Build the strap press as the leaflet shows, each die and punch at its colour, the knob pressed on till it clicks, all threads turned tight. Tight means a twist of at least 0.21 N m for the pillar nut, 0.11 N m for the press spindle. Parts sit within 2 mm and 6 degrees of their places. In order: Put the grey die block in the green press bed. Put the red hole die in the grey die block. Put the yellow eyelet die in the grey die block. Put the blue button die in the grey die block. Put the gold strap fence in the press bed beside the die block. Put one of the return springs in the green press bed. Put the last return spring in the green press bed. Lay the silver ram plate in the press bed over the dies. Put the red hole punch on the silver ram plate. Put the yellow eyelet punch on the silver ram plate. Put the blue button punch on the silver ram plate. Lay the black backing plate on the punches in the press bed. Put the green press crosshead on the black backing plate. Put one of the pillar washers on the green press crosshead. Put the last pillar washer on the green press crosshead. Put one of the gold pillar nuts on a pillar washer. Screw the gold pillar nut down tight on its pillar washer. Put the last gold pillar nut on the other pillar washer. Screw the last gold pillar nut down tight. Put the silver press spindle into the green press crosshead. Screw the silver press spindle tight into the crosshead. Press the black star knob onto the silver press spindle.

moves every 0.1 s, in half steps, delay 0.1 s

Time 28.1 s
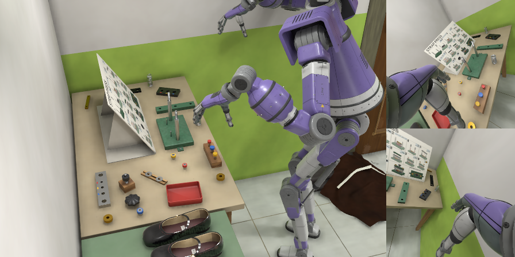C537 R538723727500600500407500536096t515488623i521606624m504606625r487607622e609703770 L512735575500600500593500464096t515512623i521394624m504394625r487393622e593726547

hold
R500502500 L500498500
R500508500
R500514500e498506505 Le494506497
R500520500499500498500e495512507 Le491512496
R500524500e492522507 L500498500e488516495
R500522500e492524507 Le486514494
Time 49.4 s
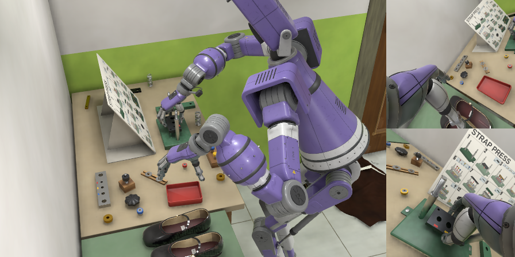C537 R471776633501600500403501476047t515515624i524577625m506577625r490542556e540725699 L486734507500600500596500472096t515512623i521394624m504394625r487393622e560736480

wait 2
R500506500
R500516500
R500520500
R501518502
R501514502
R500508500
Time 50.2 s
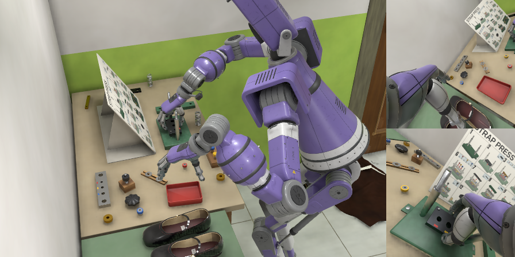C537 R471780633501600500403501476047t515515624i524577625m506577625r490542556e541727698 L486734507500600500596500472096t515512623i521394624m504394625r487393622e560736480

R500504500
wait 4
R500500500t501511499i499494500m500495499
Rt500499500i500499500m500499500
Ri500501500m500501500
Rt500499500i500502500m500502500
Rt500499500i500502500m500502500
Rt500498500i500503500m500503500
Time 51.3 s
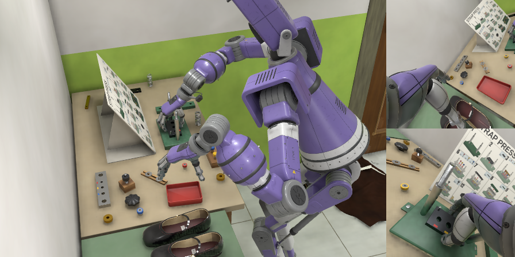C537 R471782633501600500403501476052t515512624i524579625m506579625r490542556e541728698 L486734507500600500596500472096t515512623i521394624m504394625r487393622e560736480

Rt500494500i500507500m500507500r500499504
Rt500495500i500506500r500498506
Rr500498506
Rt500499500r500499506
hold
Rr500500503
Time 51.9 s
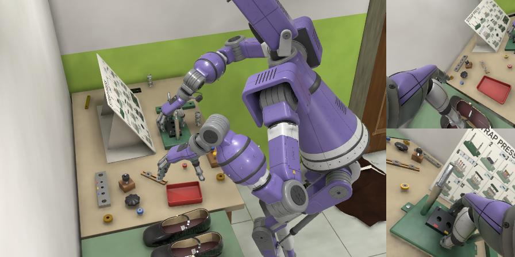C537 R471782633501600500403501476063t515507624i524585625m506586625r490540563e541728698 L486734507500600500596500472096t515512623i521394624m504394625r487393622e560736480

R500496500
R500488500r500500501
R500482500
R500482500
R500486500
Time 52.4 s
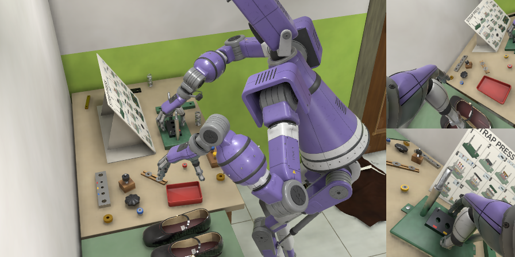C537 R471779633501600500403501476063t515507624i524585625m506586625r490540566e541727699 L486734507500600500596500472096t515512623i521394624m504394625r487393622e560736480

hold
R500498500
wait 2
Ri500501500m500499500
Rt500496501i498506501m499488496
Rt500489500i495513500m499467479
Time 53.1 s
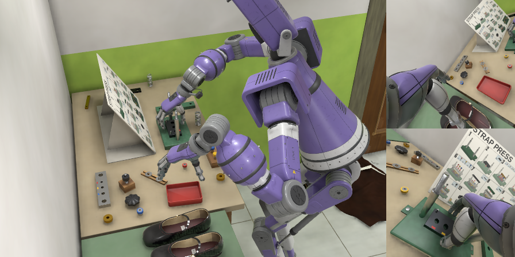C537 R471778633501600500403501476064t515506625i523587626m506583625r490540566e541726699 L486734507500600500596500472096t515512623i521394624m504394625r487393622e560736480

Rt500484499i494517499m500461461
Rt500485498i494513498m500472459
Ri496507498
Rm501497489
Rm501499494
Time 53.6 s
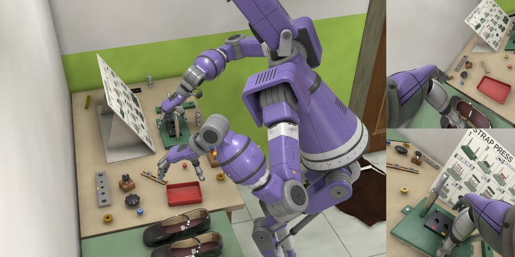C537 R471778633501600500403501476070t515488623i516603625m506543579r490540566e541726699 L486734507500600500596500472096t515512623i521394624m504394625r487393622e560736480

Rm500501495
R500488500t500505502i499495501m500501497
R500470500t500511502i499489501
R502444495t500512501i500489500e488468504
R502424487t500511500
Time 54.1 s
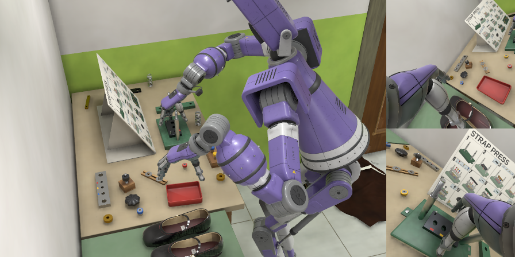C537 R471774633501600500403501476060t515494625i515594627m506544574r490540566e541725699 L486734507500600500596500472096t515512623i521394624m504394625r487393622e560736480

R505410475i500493491
R509412461t500504497i500489483
R513422448t500506493i501489484
R517434430t500511485i501491490e454466461
R521454416t500510484i501491497e447470449
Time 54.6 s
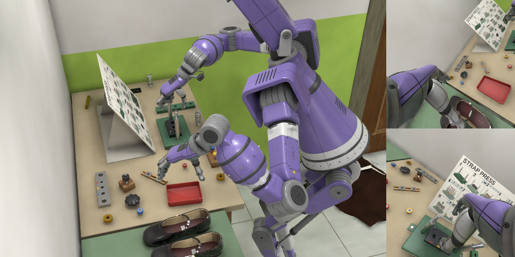C537 R474750621501600500403501476035t516510618i516577609m506544574r490540566e531713694 L486734507500600500596500472096t515512623i521394624m504394625r487393622e560736480

R522474406t501510488i500497499
R524500405500498500500t501508496i500498500
R522518406t500502500i501496499m500500499
R522538411t500500499i500498500m500499500
R521552416t500503499m500499500
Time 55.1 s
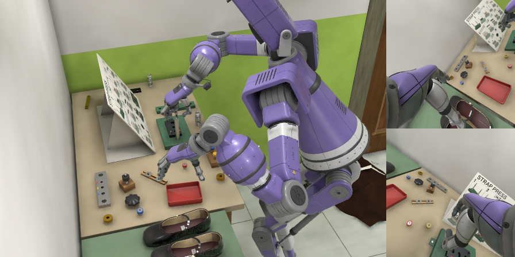C537 R479750598501600500403501475022t516520607i517570607m506544574r490540566e520713680 L486734507500600500596500472096t515512623i521394624m504394625r487393622e559736480

R517566427t501504499m500500501
R514578438m500501500e492540447
R511582453t501500500i500499500e500540462
R509582470t500503499i501495498m500500498r500500499e506542474
R505568484t500501500i500499500m500499500r500501500
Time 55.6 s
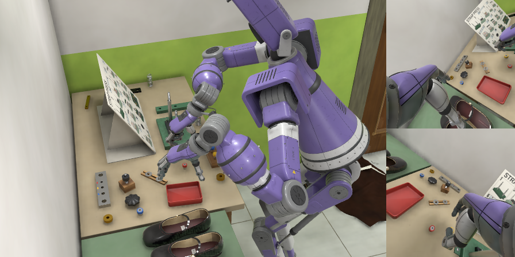C537 R483771581501600500403501475018t517523606i517569607m506544574r490540566e517725663 L486734506500600500596500472096t515512623i521394624m504394625r487393622e560736480

R503546494i500501500m500500501
R501524497m500500501r500500501
R500510500
hold
hold
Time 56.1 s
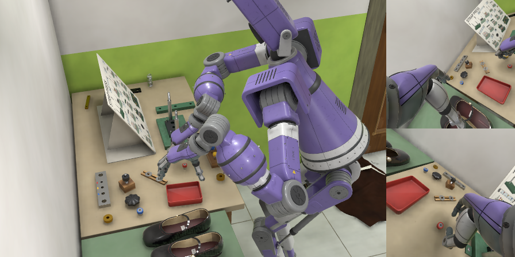C537 R483778581501600500403501475018t517524606i517570607m506543574r490540566e518729662 L486734507500600500596500472096t515512623i521394624m504394625r487393622e560736480

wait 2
R502522492
R503544485501500502500
R502546487
R502534495t500503500i500498500
R500524500t500505500i500495500e504506498
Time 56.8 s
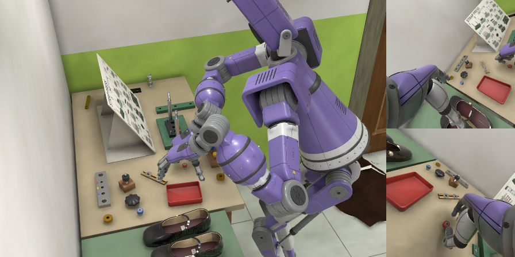C537 R483785578500600501403500475018t517524606i517570607m506543574r490540566e520734660 L486734506500600500596500472096t515512623i521394624m504394625r487393622e560736480

R500520500e502504499
R500514500i500495500e502504499
Ri500495500
R500500500t500501500i500495500
Rt501502500i501495500
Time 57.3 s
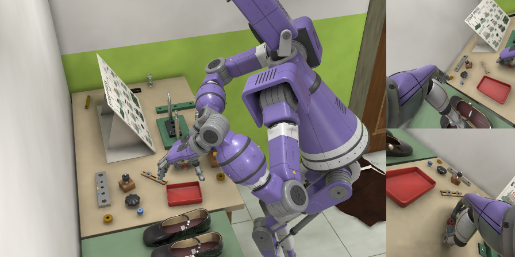C537 R483789578500600500403500475009t517529606i518563608m506543574r490540566e520734659 L486734506500600500596500472096t515512623i521394624m504394625r487393622e560736480

Rt501503500i501495500
Rt500504500i500497500
Rt500501499i500498499m500500499r500500499
Rt500504498i501495497m500500497r500500497
Rt501507496i502493495
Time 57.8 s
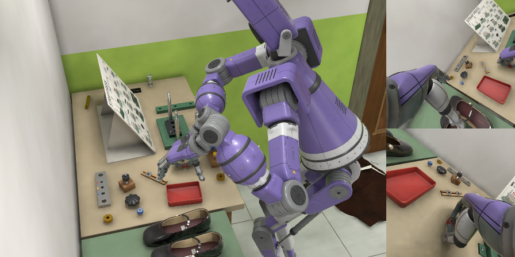C537 R483789578500600500403500475006t517530607i518560608m506543574r490540566e520734659 L486734507500600500596500472096t515512623i521394624m504394625r487393622e560736480

Ri501493496m500500497r500500497
R500498500t500508497i501491496m500500497r500500497
R500486500t500507497m500500497r500500497
R500466500m500500497r500500497
R497438504500502500500m500500497r500500497
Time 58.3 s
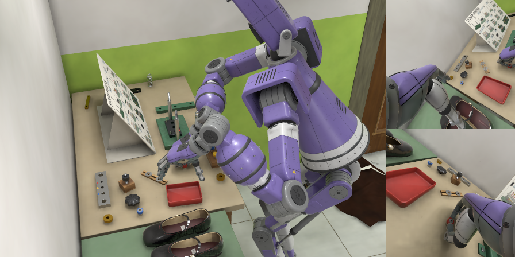C537 R483788578500600500403500475004t518532606i518560608m506543569r490540561e520734659 L486734507500600500596500472096t515512623i521394624m504394625r487393622e560736480

R496412509e483456511
R496396518500502500500m500500497r500501497e482444517
R495392525500504500500e485442522
R492392536500506500500e489444526
R490394544500506500500m500501498r500501499e494444531
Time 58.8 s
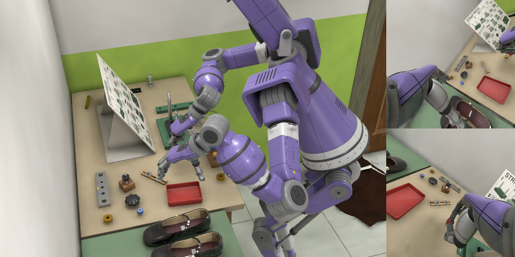C537 R482762583499600500403499477004t518532607i518560608m506543565r490541557e516720665 L486734507500600500596500472096t515512623i521394624m504394625r487393622e560736480

R488404554500508500500e500446538
R487410564500510500500
R483420577500512500500
R479438588502514499500m500501499r499501500
R480468597502514499500
